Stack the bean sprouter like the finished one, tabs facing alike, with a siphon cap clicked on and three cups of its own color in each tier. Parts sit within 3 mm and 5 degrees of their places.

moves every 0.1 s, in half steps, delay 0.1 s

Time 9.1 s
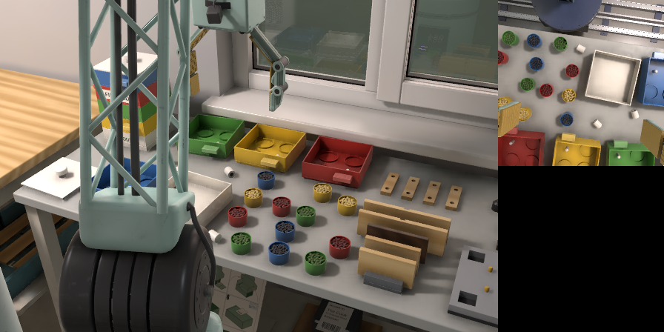C531 R488621513500600500410500543176e476457427

hold
B500503500
B500509500
B500518500
B500528500
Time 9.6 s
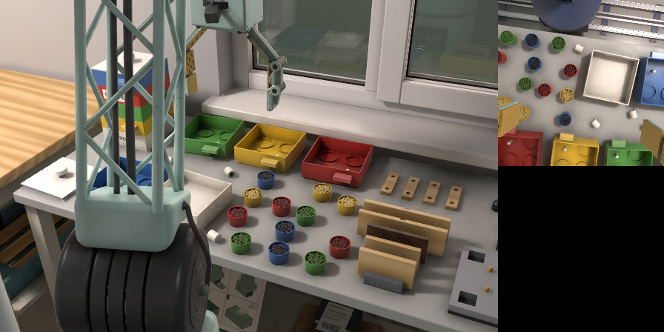C531 R485621515500600500410500543176e473457428

B500537499
B500544499
B500551499
B500557499
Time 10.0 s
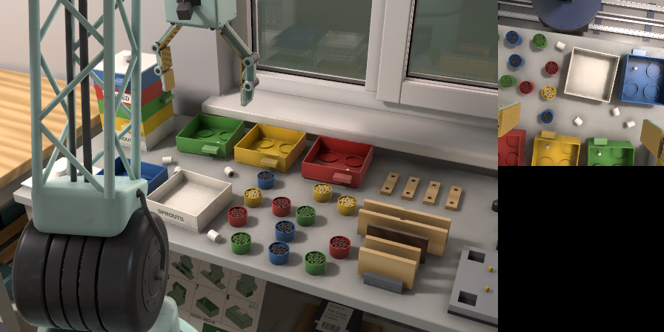C531 R468621522500600500410500543176e457457436

B500561499
B500563499
B500565499
B500566499
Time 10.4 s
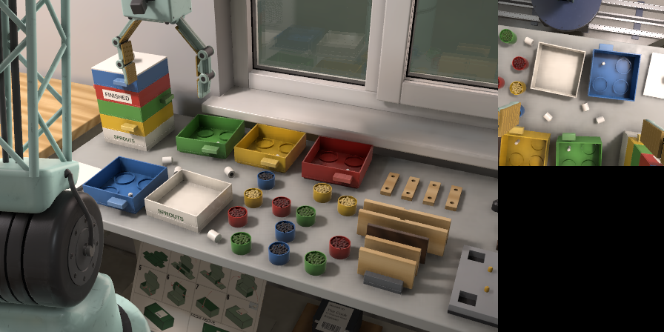C531 R444621534500600500410500543176e432457448

B500565499
B499563499
B499559500
B500554500
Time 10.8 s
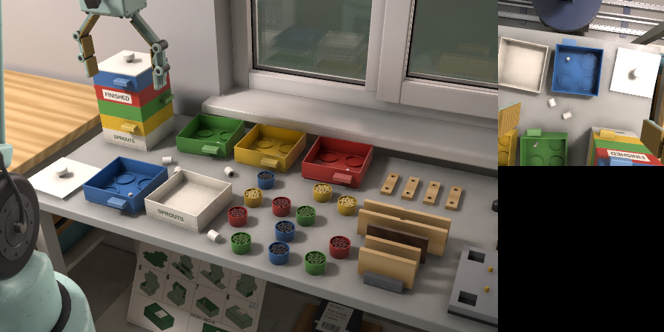C531 R420621545500600500410500544176e408457459

B500548499
B500541499
B500533500
B500524500
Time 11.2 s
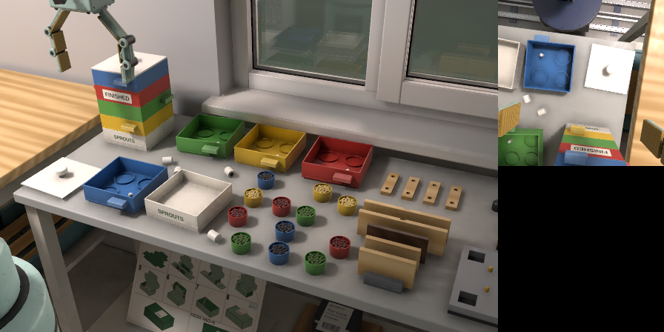C531 R404621554500600500410500544176e392457467

B500515500
hold
hold
hold
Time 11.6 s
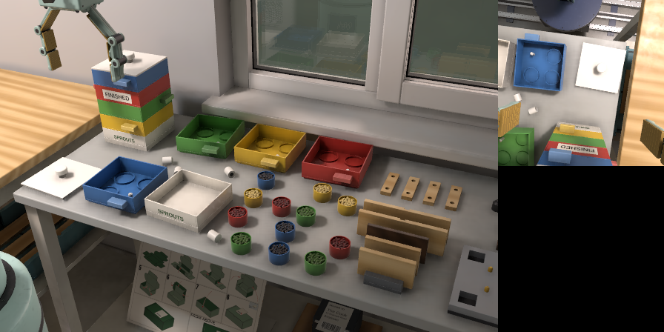C531 R401621555500600500410500544176e388457469

hold
hold
hold
R539498502500500500474
R579496506
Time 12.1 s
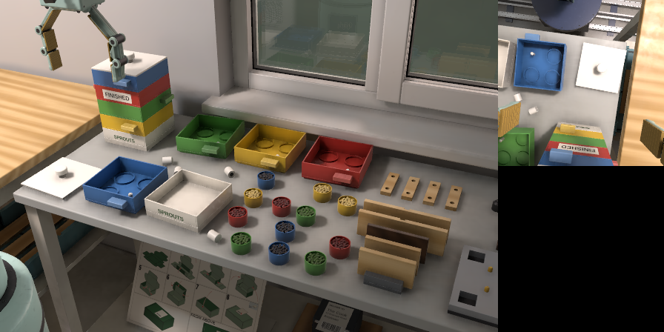C531 R403621555500600500410500543176e389457469

R611498507
R620502507
R628506509
R628510509
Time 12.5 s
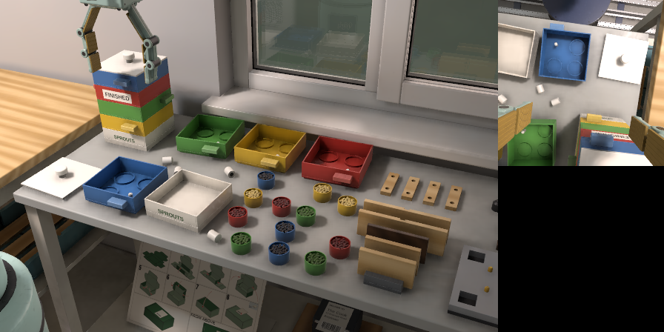C531 R428621557498600500410498543150e401460472

R628514509
R628516509
R626522508
R626526508
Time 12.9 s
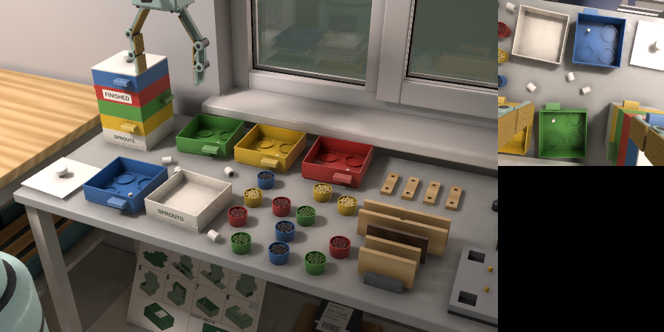C531 R455625559498600500410498543150e416465478

R626532510
R624536509
R620544507
R617550508
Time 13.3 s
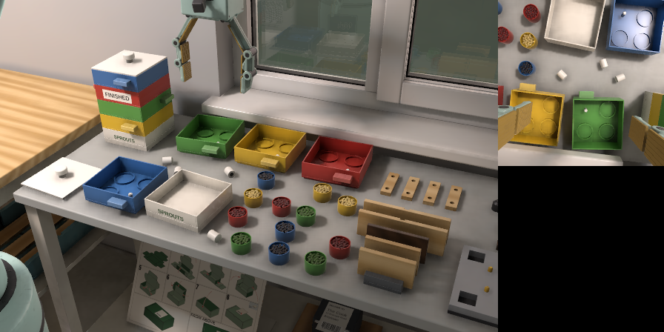C531 R481632560498600499410498544150e432474484

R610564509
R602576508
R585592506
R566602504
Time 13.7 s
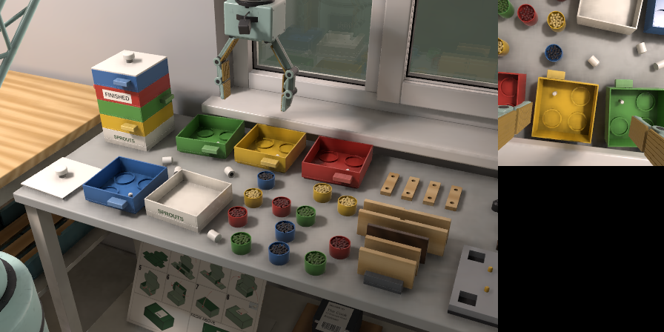C531 R503648562498600499410498544150e448487492

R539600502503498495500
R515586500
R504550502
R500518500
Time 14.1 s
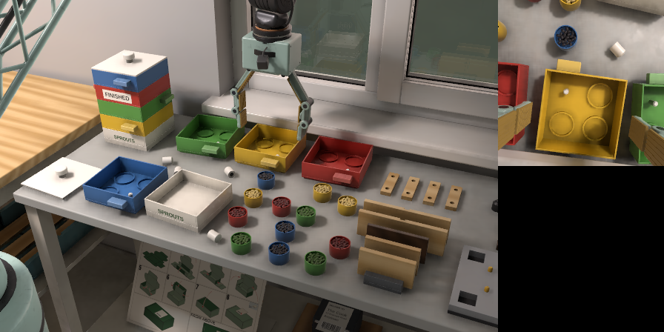C531 R508666562498600500410499543150e456497499

hold
hold
R495496502500500500472
R490490502500500500460
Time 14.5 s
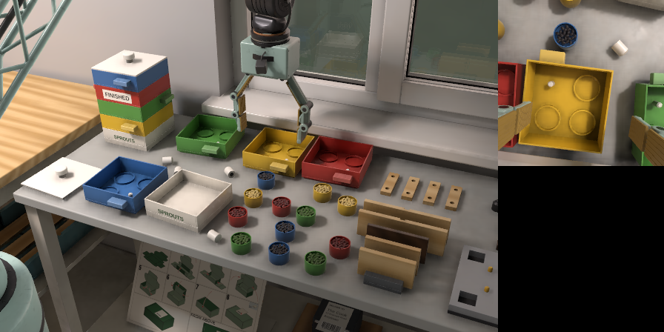C531 R507665562500600500410500543150e455496499

R485488504500500500460
R480490504500500500460
R473494505500500500460
R471496504500498500460
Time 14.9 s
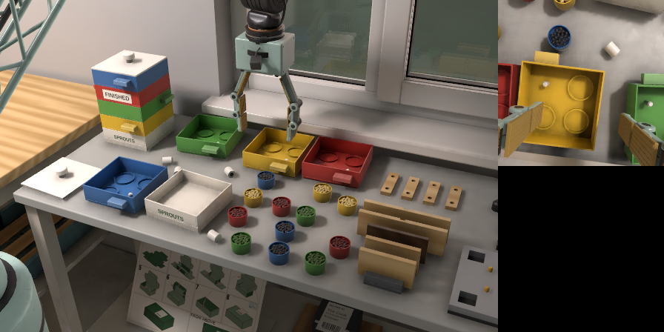C531 R503663563500600500410500543107e452494498

R473498505500498500460
R478500505500500500460
R483502503500500500460
R486502502499500502460
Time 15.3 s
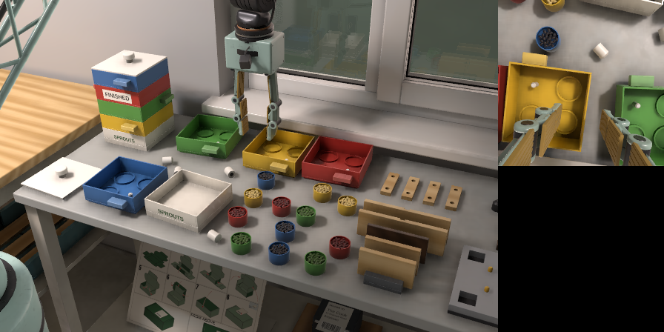C531 R498663564501600500409500542049e449493499

R490500502499500502466
hold
hold
hold
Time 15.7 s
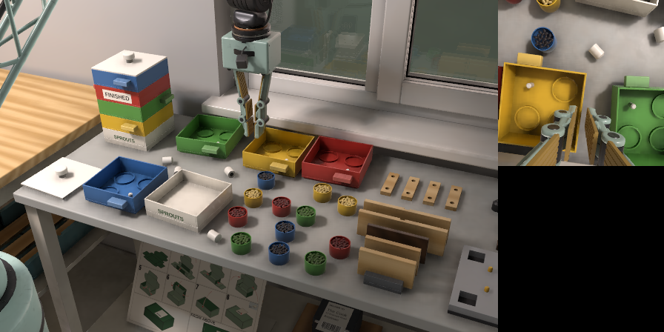C531 R497663564500600500409500542015e449493499

R501516498
R501530498
R500534500
R500526500
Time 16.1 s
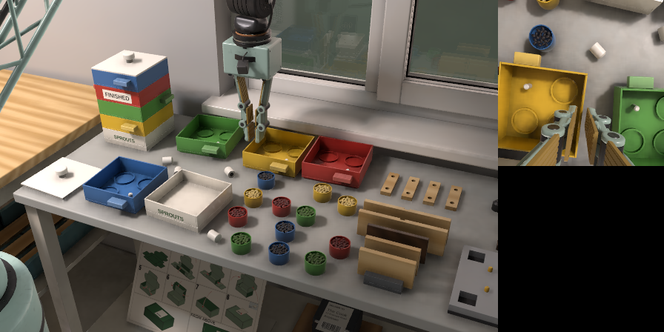C531 R497668564500600500409500542015e450495501

R500518500
R500512500
hold
hold
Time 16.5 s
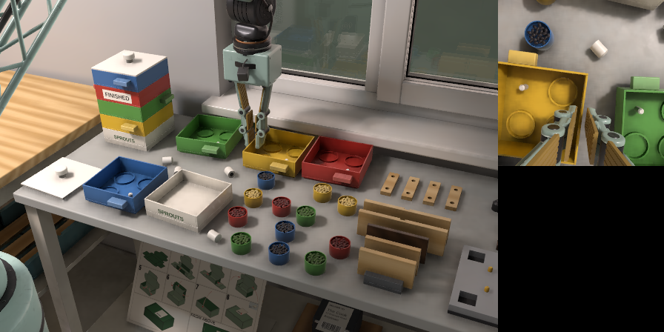C531 R497671564500600500409500542015e451497502

R500500500
R500500500500500500485
hold
hold
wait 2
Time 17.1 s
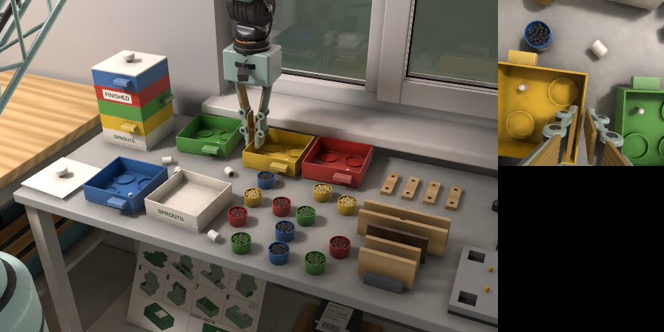C531 R497671564500600500409500542002e451497502

hold
hold
hold
R500480500
R495460496
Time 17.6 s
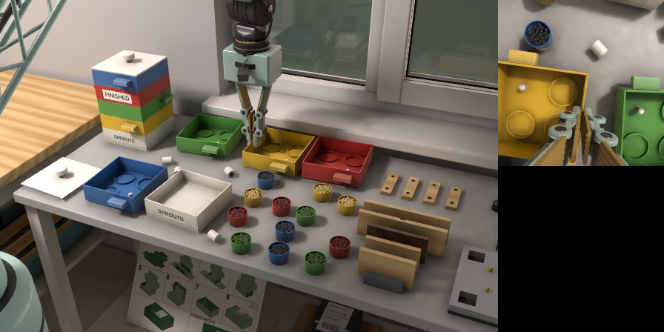C531 R497670564500600500409500542002e451496502

R468444470
R436444444500502500500
R413450422501504498500
R405464414497506501500
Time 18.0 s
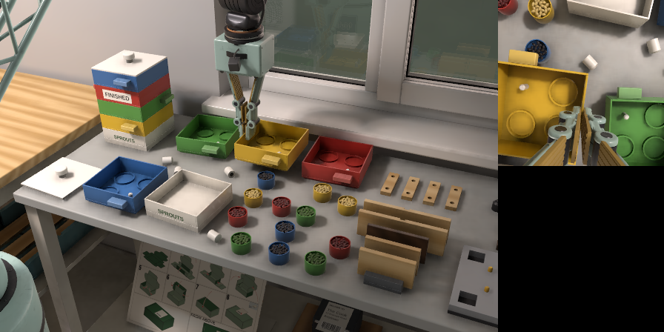C531 R488659556501600502410500543002e441482491

R401480410494506504500
R399486409494506504500
R399492409
R402496411496504505500
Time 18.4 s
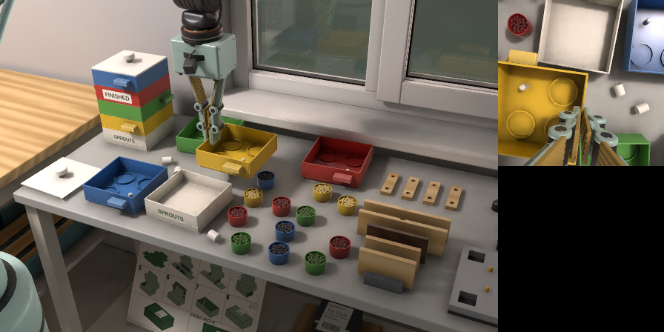C531 R467655537502600502412501547002e428470480

R413502420496504505500
R428506436496504505500
R460506464
R488504488
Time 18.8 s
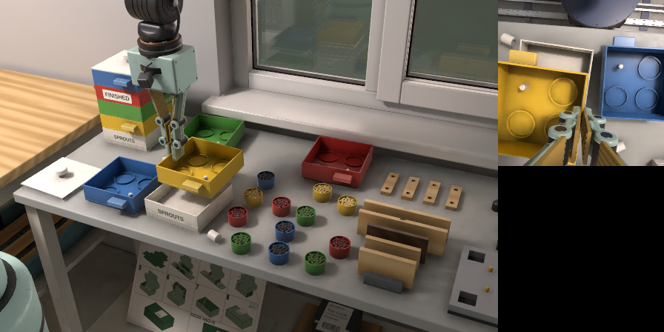C531 R450655521501600502413500549002e421465475

hold
hold
hold
hold
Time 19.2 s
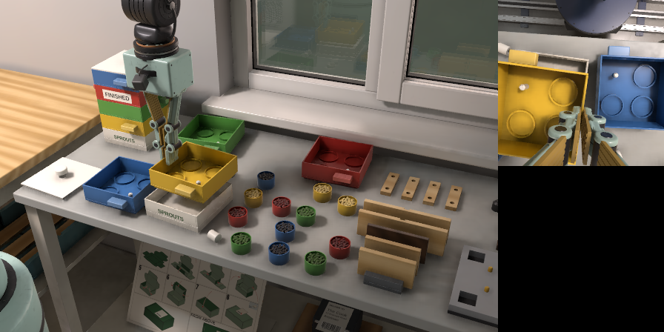C531 R449656521499600500413499549002e422466475

R490502484499500497500
R482504472497500497500
R482506472
R489506482
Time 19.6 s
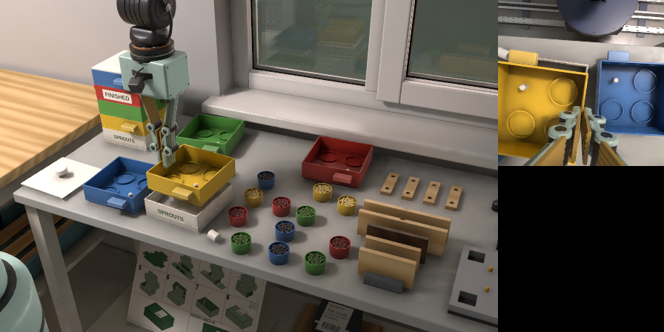C531 R447657517501600500413501549002e420465474

R493508490
R498508495
R501510498
R500508500
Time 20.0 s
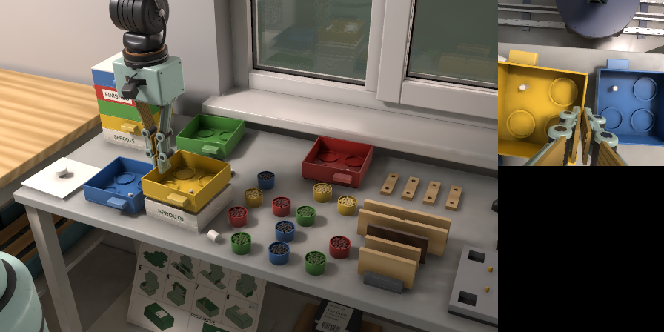C531 R446659515501600500413501549002e421466476

R500508500
R500508500
R500508500
hold
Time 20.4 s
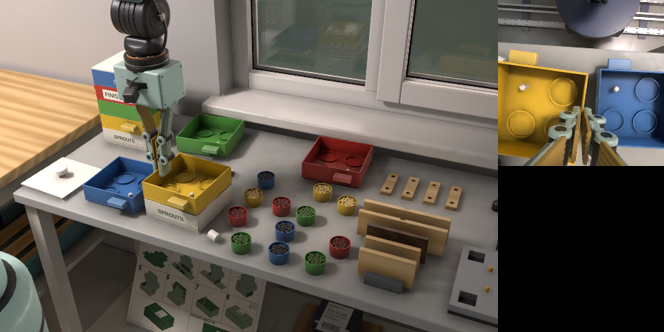C531 R446661515501600499413501549002e422467477

R500502500
R500502500
hold
hold
R500502500500500500510
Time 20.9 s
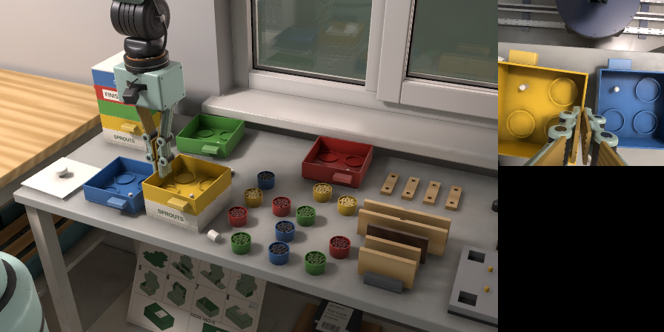C531 R446661515501600499413501549002e422467477

R500502500500500500509
hold
hold
hold
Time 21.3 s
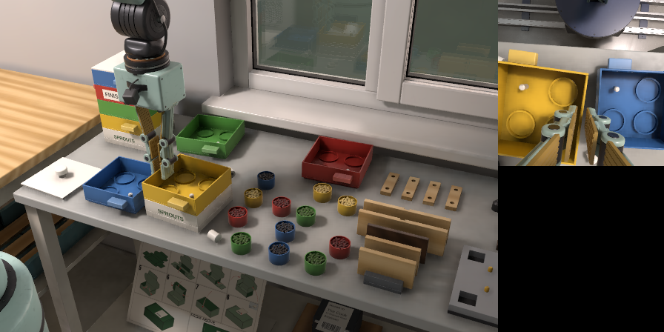C531 R446661515501600499413501549015e422467478

hold
R500474500
R505448504498496499500
R528438524492478498500
R557452553484456497516
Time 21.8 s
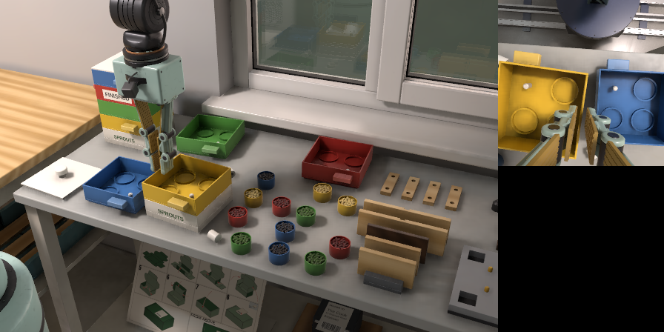C531 R446654516502600499412502547015e418463472

R577478571473444496500
R586502577467440496500
R584528576463444494500
R575540568461448493500
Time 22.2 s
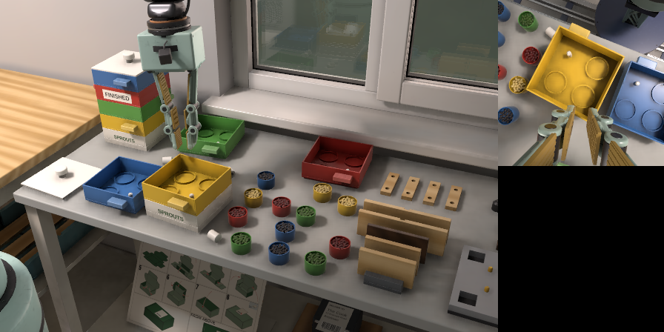C531 R463650530506598481401507507031e424474489

R563550558464454492500
R552558549463458494500
R544560538463460494500
R532562530465464495500
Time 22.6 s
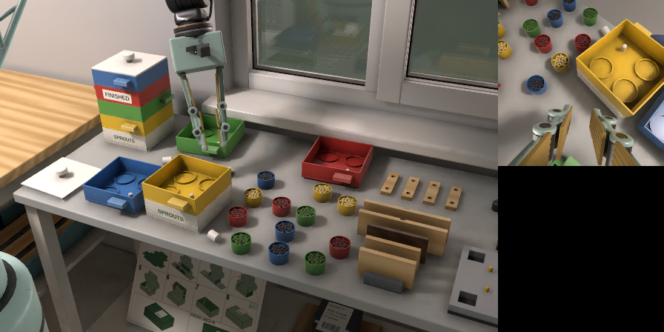C531 R475660542517589458404505473031e430495514

R522556519469470495500
R511536510481480493500
hold
hold
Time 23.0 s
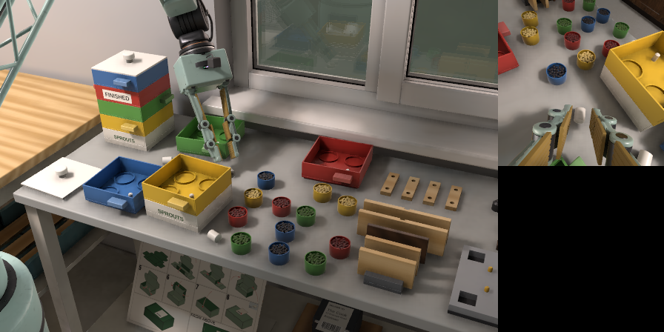C531 R479670545527579445410500456031e429508526

hold
hold
hold
R502514496
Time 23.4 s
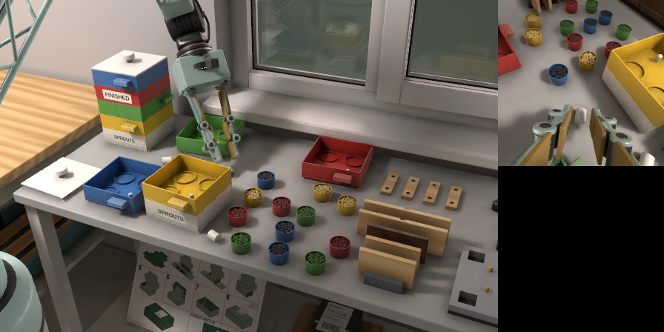C531 R479669545528580446411501455031e429507526

R503528493499500502500
R503532493
R503524495
R500516496502500501500
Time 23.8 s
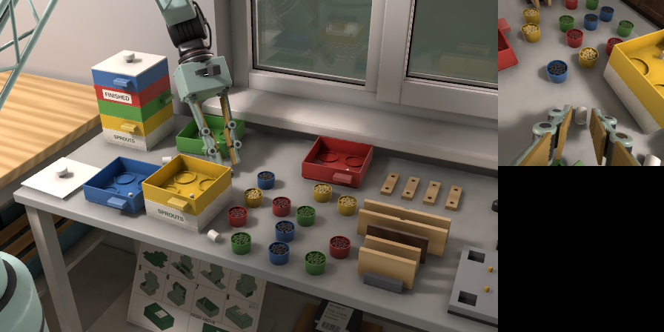C531 R480674544527580446411500455031e431511528

R502510496
hold
hold
hold
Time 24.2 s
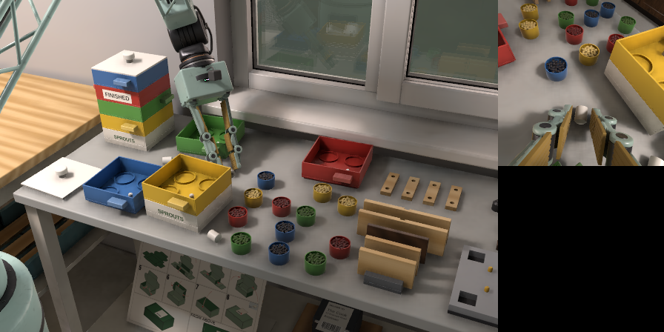C531 R480676543527580446411500455031e431511528

R500500500500500500469
hold
hold
hold
hold
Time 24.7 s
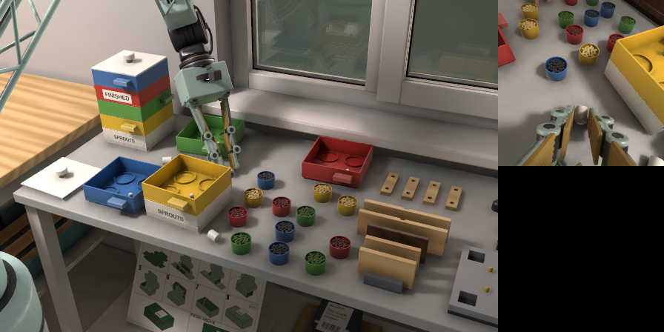C531 R480676543527580446411500455019e431511528

hold
hold
hold
R500482500
R500460500501502498500
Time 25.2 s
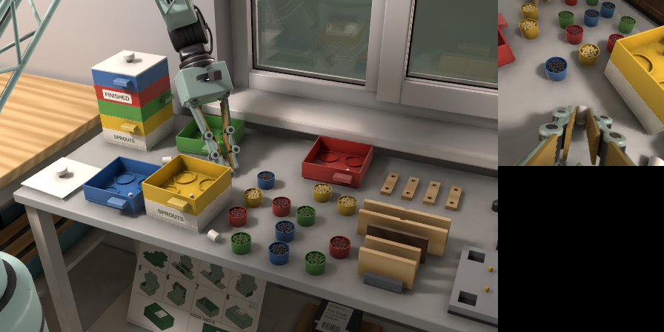C531 R480675543527580446411500455019e431510527

R498438499507512490500
R499428497513524482500
R497434492518542471500
R495450487519556463500
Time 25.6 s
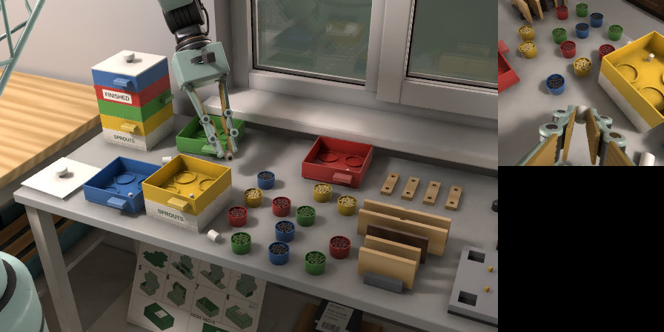C531 R480661543528582450405516473019e427499519

R493462481518562460500
R490464478517564459500
R488466473517564459500
R487470465517564459500
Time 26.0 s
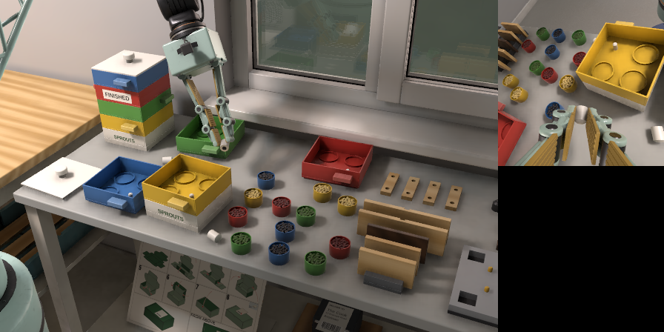C531 R478653538529580448413545521019e424493514

R485476462515564458500
R484480459515566458500
R482486458513566458500
R481488456513564458500
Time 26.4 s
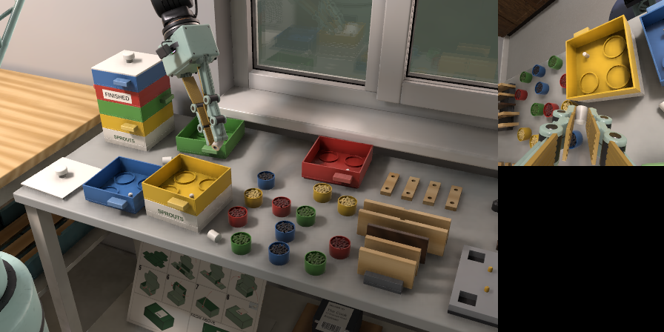C531 R474649529528578444452562562019e422489510

R481494456511562457500
R483496455509564456500
R483500455510564454500
R482502454508562453500
